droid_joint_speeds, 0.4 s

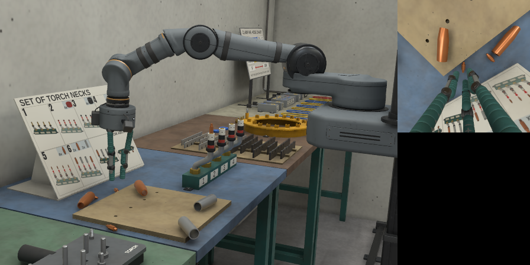R joints 5 -30 73 46 -20 68 2, 684 202 40, 4 0 -100, -8 100 0, 24. Torso joints 887. Base. Camera -123 1425 475, 40 -89 -21, -91 -42 3

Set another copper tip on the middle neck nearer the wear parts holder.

[-0.04, 0.04, 0.13, -0.06, 0.03, -0.08, 0.00, 0.81, 0.000, 0.000, 0.000, 0.000]
